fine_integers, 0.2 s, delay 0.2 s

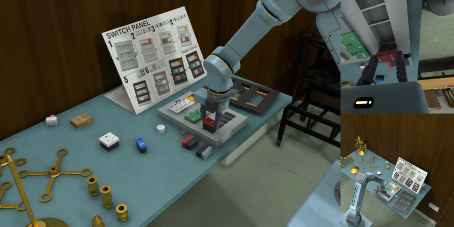R 500 71 890, 0 0 -100, -100 0 0, 43. Camera 52 750 1475, 57 -60 -57, -73 -69 0
50023,7056,89038,-22183,22235,93,4342

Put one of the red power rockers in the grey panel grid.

50015,7052,87560,-22178,22233,88,3266
